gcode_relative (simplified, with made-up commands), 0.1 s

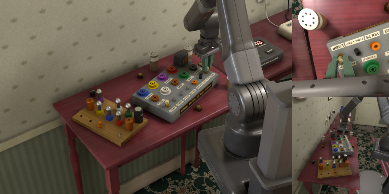R 519 -50 877, 1 0 -100, -35 94 0, 13. Camera -954 607 2025, 75 -20 -63, -28 -96 -3

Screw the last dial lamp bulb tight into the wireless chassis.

G91 G1 X0.0 Y0.0 Z0.0 A0.0 B0.0 C-0.5 S6.8
